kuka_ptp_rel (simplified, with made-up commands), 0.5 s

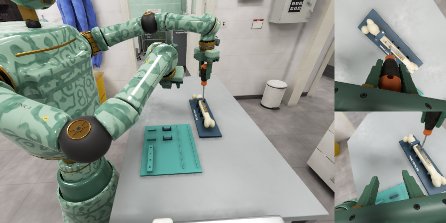R joints 82 12 -67 92 -116 79 -39, 477 119 1071, 1 71 -71, 100 -1 1, 50. L joints 114 29 -110 60 140 -105 104, 616 262 1061, 2 1 -100, 68 -73 1, 33. Torso joints 322. Base. Camera 572 -495 1345, -15 82 -54, 99 16 -3

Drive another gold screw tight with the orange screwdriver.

L: PTP_REL {A1 -6.77, A2 0.85, A3 14.22, A4 -0.88, A5 -6.11, A6 -10.08, A7 -56.99}
L: GRIP(0.1)
